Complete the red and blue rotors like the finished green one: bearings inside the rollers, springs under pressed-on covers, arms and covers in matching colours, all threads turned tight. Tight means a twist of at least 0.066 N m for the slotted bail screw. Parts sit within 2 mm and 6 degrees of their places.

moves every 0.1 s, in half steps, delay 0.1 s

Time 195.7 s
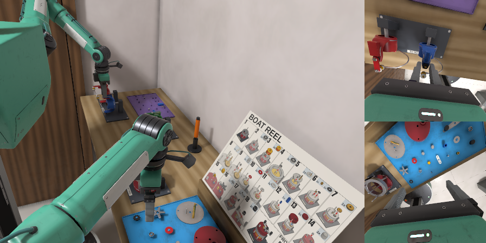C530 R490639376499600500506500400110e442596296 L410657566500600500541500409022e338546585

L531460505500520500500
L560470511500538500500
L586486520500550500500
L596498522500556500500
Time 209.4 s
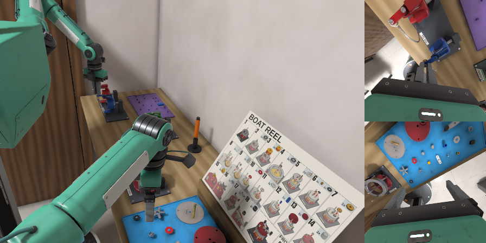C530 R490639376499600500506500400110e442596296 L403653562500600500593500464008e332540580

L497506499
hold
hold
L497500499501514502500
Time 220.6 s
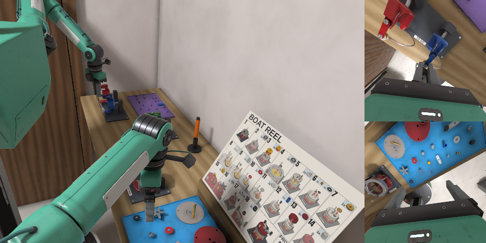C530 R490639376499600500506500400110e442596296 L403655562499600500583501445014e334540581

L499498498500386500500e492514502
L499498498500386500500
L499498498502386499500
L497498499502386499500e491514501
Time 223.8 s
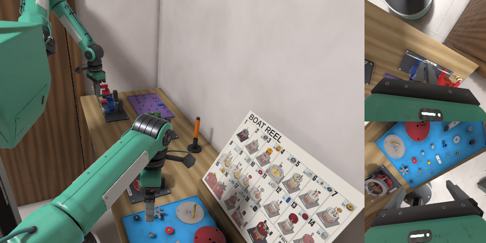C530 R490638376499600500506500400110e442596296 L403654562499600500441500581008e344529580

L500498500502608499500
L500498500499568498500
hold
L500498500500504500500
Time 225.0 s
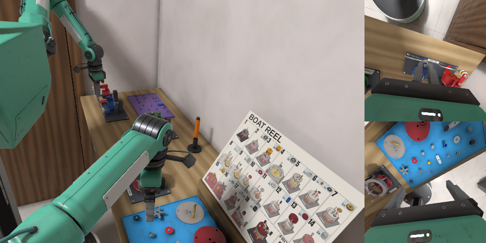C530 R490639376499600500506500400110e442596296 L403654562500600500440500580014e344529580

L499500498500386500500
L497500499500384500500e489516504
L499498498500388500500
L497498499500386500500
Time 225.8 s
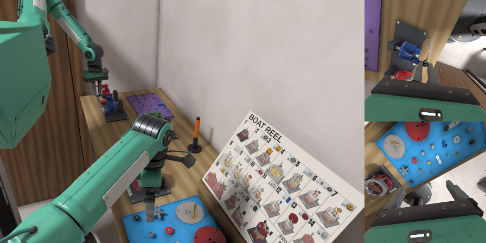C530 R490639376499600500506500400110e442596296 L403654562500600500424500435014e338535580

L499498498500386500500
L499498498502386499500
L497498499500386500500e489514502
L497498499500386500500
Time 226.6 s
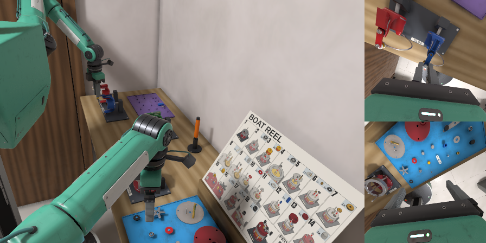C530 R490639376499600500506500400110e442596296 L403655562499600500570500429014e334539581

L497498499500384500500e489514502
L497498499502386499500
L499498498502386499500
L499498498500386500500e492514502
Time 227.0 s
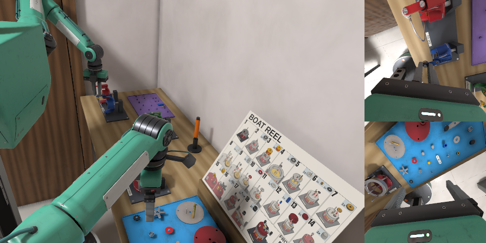C530 R490638376499600500506500400110e442596296 L403655563499600500600501504014e332542581

L499498498500386500500
L497498499500400500500
L499498498500478500500e497506502
L499498498500560500486
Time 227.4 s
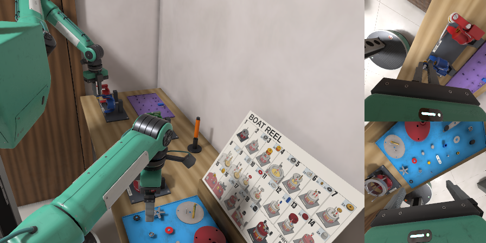C530 R490639376499600500506500400110e442596296 L403654562499600500568501573014e330544581

L499500498500606500500
L497500499500612500500
L497498499500614500500e507490500
L497498499500614500500
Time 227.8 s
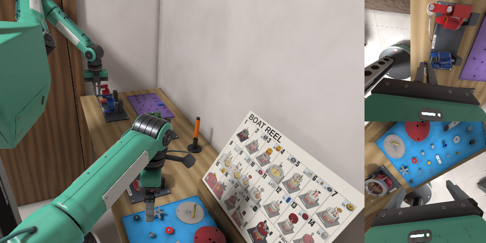C530 R490638376499600500506500400110e442596296 L403654562499600500597501524008e332542581

L497498499500614500500
L497498499500614500500e512490500
L497498499500616500500
L497498499500614500500
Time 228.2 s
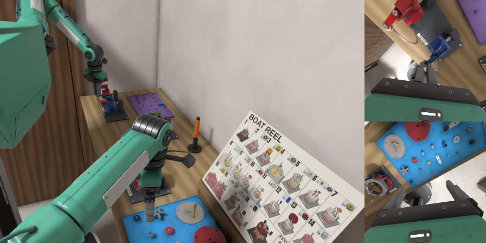C530 R490639376499600500506500400110e442596296 L403654562500600500583500445008e334540581

L497498499500614500500e514492501
L497498499501614502500
L497498499501614502500e511494503
L497498499500614500500
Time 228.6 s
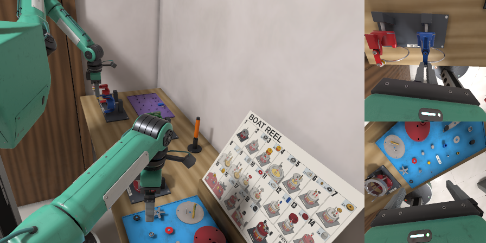C530 R490638376499600500506500400110e442596296 L403654562500600500517500401008e336537581

L497498499500614500500
L497498499500616500500e512492500
L497498499501614502500
L498498501500614500500
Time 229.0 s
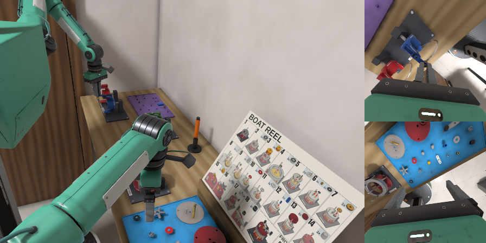C530 R490639376499600500506500400110e442596296 L403654562500600500439500421008e338535581

L498498501500614500500
L498498501502616499500e512492500
L498498501502616499500
L498498501500614500500
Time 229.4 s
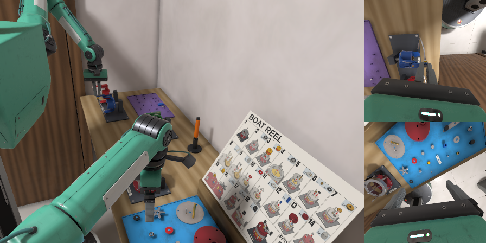C530 R490639375499600500506500400110e442596296 L403654562499600500400499491008e341533580

L498498501500614500500e513490499
L498498501500616500500
L498498501500614500500
L498498501500614500500e512490497
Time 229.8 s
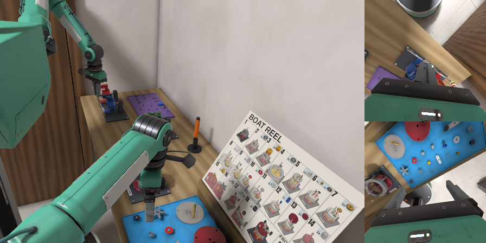C530 R490639376499600500506500400110e442596296 L403654562499600500426500567008e343530580

L498498501502614499500
L500498500502608499500
L500498500500568500500
L500498500500526500500
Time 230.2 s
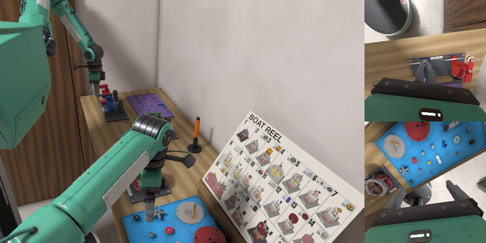C530 R490638376499600500506500400110e442596296 L403654562499600500497500600008e346528579

hold
hold
L500498500499454498510e490510503
L500498500499408498506
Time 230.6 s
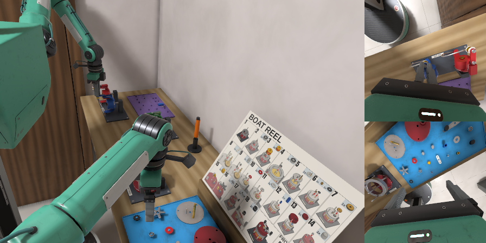C530 R490638376499600500506500400110e442596296 L403654562499600500509500600008e347527579

L497498499500386500500
L496500498500384500500e486516504
L496498498502386499500
L499498498502386499500
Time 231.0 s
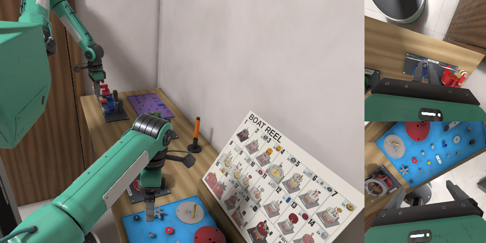C530 R490639376499600500506500400110e442596296 L403655562499600500440500580014e344529580

L497498499500386500500e486516504
L497500499500384500500
L499498498500384500500
L499498498500386500500e489516504
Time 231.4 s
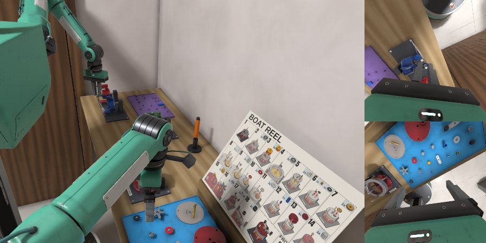C530 R490639376499600500506500400110e442596296 L403654562500600500401500511014e341532580

L499498498500388500500
L497498499500386500500
L497498499500384500500e489514502
L497500499500384500500
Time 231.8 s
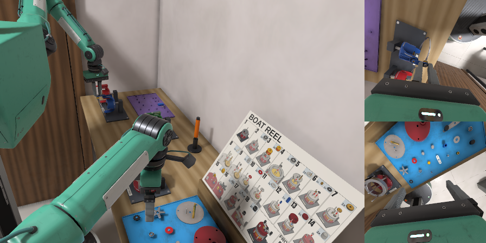C530 R490638376499600500506500400110e442596296 L403654562500600500424499435014e339534580

L499500498500386500500
L497498499500386500500e492514502
L497498499502386499500
L497498499502386499500
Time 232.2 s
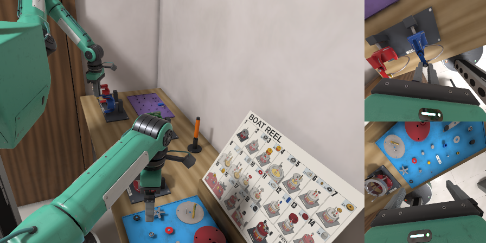C530 R490638376499600500506500400110e442596296 L403655562500600500496500400014e336537581

L499498498500386500500e490516503
L499498498500386500500
L499498498500384500500
L499498498500386500500e489514502
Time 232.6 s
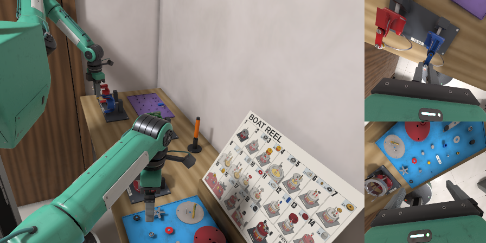C530 R490639376499600500506500400110e442596296 L403654562500600500571500429014e334540581

L497498499500386500500
L497500499500386500500
L497498499502386499500e489514502
L499498498502386499500
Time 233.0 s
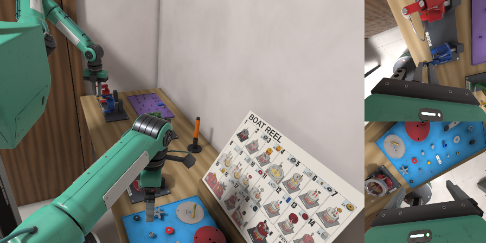C530 R490638376499600500506500400110e442596296 L403654562499600500600501503014e332542581

L499498498499386498500
L499500498499400498500
L497498499500476500500e498506501
L497498499500558500486
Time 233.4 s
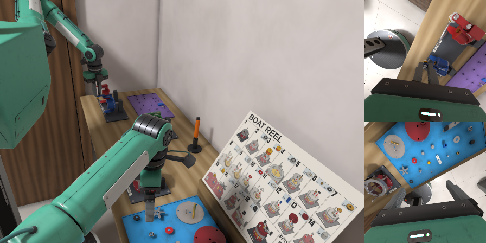C530 R490638376499600500506500400110e442596296 L403655562500600500568500573014e330544581

L499498498500602500500
L499498498500612500500e511492503
L499498498500612500500
L499498498500612500500
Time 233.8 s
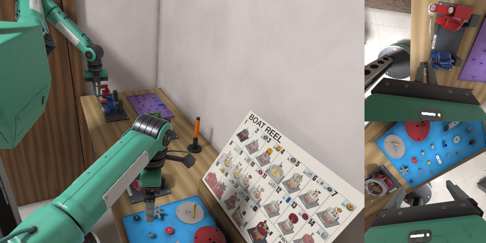C530 R490639376499600500506500400110e442596296 L403654562499600500597501526008e331543581

L497498499500610500500
L497498499500610500500e509492499
L497498499500612500500
L497498499500612500500
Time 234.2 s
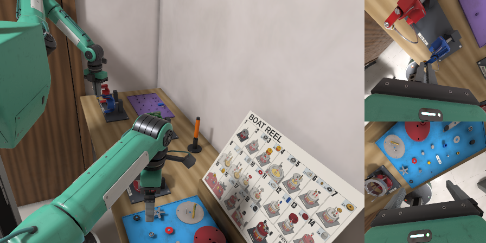C530 R490639376499600500506500400110e442596296 L403654562500600500586500449008e334540581

L497498499500612500500e510492501
L497498499500612500500
L497498499501610502500
L497498499501612502500
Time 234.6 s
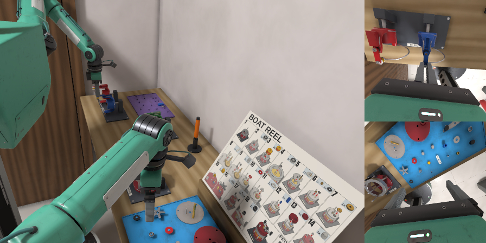C530 R490638376499600500506500400110e442596296 L403654562500600500523500403008e335538581

L497498499500612500500e510492501
L496498500500610500500
L496498500500610500500
L496498500500612500500e511490498
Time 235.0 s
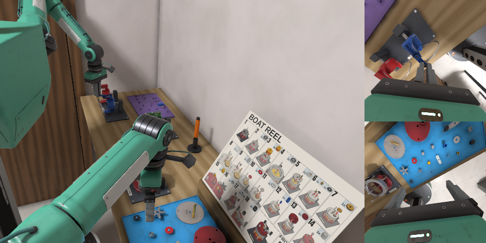C530 R490639376499600500506500400110e442596296 L403654562500600499446499416008e338536581

L497498502502612499500
L498498501502612499500
L498498501503612501500
L498498501501612502500e513494502
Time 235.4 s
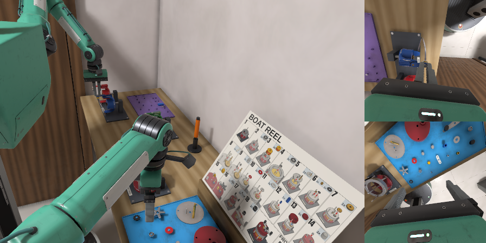C530 R490639375499600500506500400110e442596296 L403654562500600500402500480008e340533580

L498498501500610500500
L498498501500610500500
L498498501500612500500
L498498501500610500500e512492500
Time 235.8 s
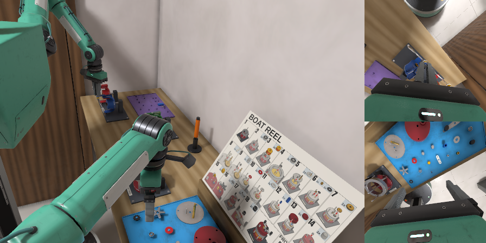C530 R490639376499600500506500400110e442596296 L403654562499600500418500557008e343531580

L498498501500612500500
L498498501499606498500
L497498499500568500500
hold
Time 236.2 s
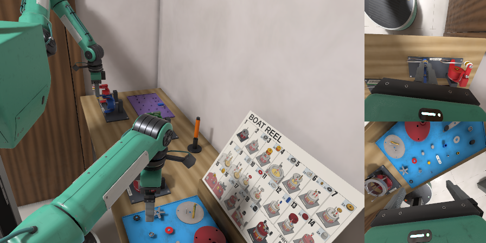C530 R490639376499600500506500400110e442596296 L403654562500600499481500598008e345528580

L497498499502504499500
hold
L497498499500500500500
hold
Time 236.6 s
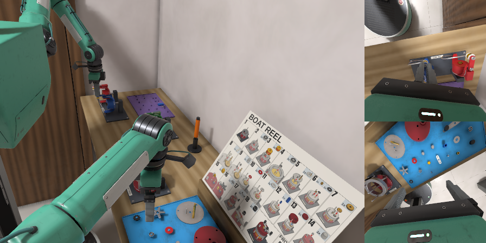C530 R490639376499600500506500400110e442596296 L403654562500600500493500600008e346528579

hold
L497498499500454500510
L497498499500408500507e486516504
L497500499500386500500
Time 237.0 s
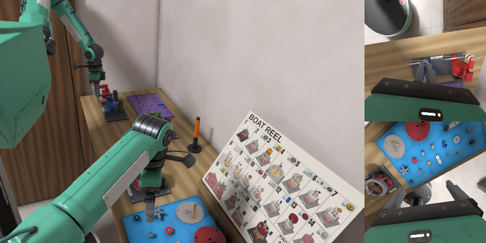C530 R490639376499600500506500400110e442596296 L403654562500600500481500598018e346528579

L497500499500382500500
L499498498500384500500e489516504
L499498498502384499500
L497498499502382499500
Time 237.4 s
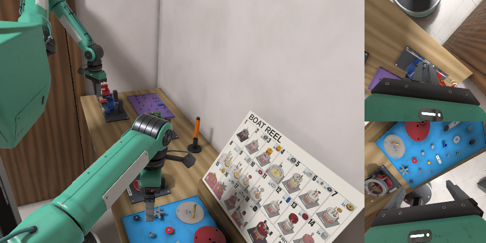C530 R490638376499600500506500400110e442596296 L403654562500600500415500553015e342531580

L499496498500390500500
L501484502500426500500e485506497
L509472511500464500500
L528470532500468500500
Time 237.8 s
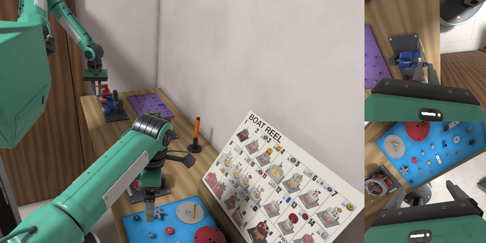C530 R490639376499600500506500400110e442596296 L403653563500600500401500484015e340532580

L548478555500456500500
L566488573500442500500
L572496580500436500500
L569506578500436500500
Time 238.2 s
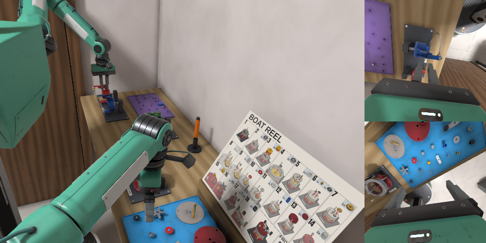C530 R490639375499600500506500400110e442596296 L412649573499600500411500454015e341535582

L560514571499442498500
L559530570501440497500
L563546572502434499500
L567558575502430499500
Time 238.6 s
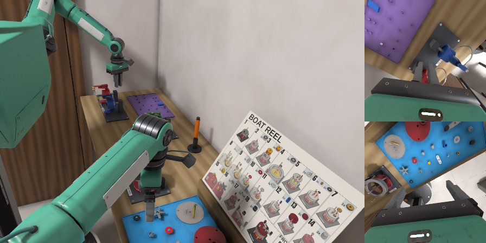C530 R490638376499600500506500400110e442596296 L426652589500600499440499420015e349545588

L569560578502428499500
L567560579502428499500
L567558579502430499500
L566558577503430501500
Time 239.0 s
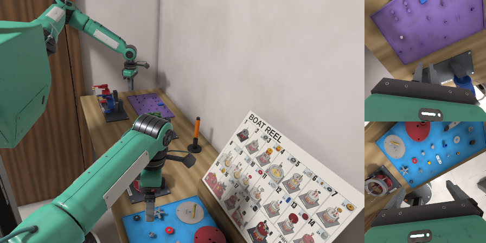C530 R490639376499600499506500400110e442596296 L441665605500600499487499401015e361563594

L563554572503432501500
L551544556503446501500
L535530540502462499500
L517512520502482499500
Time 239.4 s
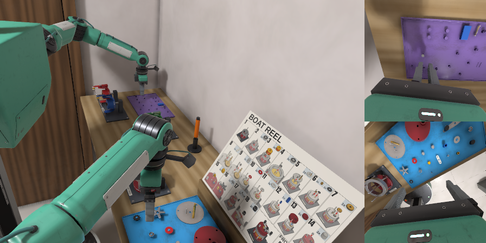C530 R490639376499600499506499400110e442596296 L454676620499600499533500406015e373582595

L503500505502494499500
hold
hold
L500508500
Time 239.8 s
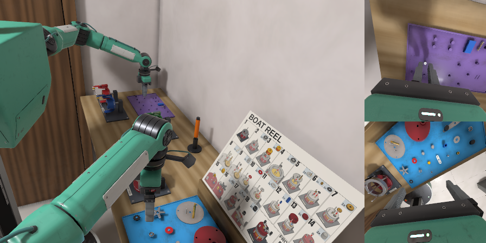C530 R490638376499600500506500400110e442596296 L456678622500600500541500409015e375586594

L500516500
L499518498
L499512498
hold
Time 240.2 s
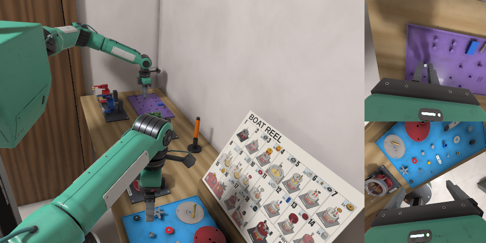C530 R490639376499600499506500400110e442596296 L456681623500600500541500409015e376587594

L498500497
L496498498502500499486
hold
L499496498500500500500
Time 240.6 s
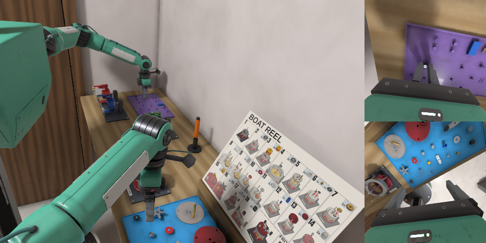C530 R490638376499600500506500400110e442596296 L456682622500600500540500409008e376588594

hold
hold
hold
L497482499
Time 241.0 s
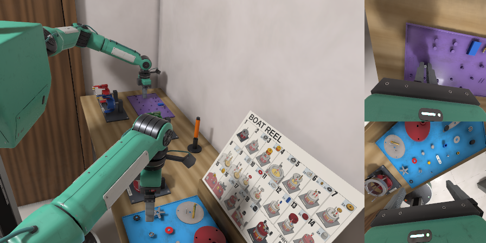C530 R490639376499600499506500400110e442596296 L456682622500600500541500409008e376588594

L496468498
L493458492500498500500
L487460482500494500500
L472458463500488500500
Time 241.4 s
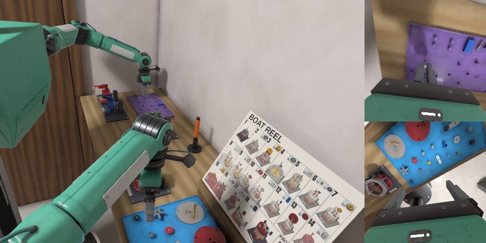C530 R490638376499600499506500400110e442596296 L455676622500600500541501409008e375585594

L453456444500482500500
L438448425500476500500
L429444414500472500500e442410492
L425440407498470501500e441410486
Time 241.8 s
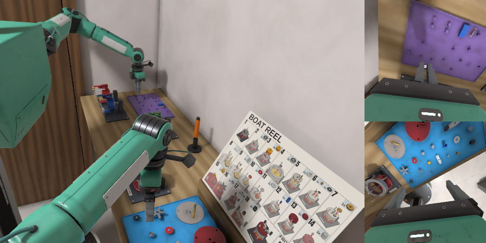C530 R490638376499600499506499400110e442596296 L446667610500600501554501416008e366571595

L424440405497470499500e444412479
L425440407497472499500e445414474
L425442407498470501500e445418469
L428446412498472501500e449428467
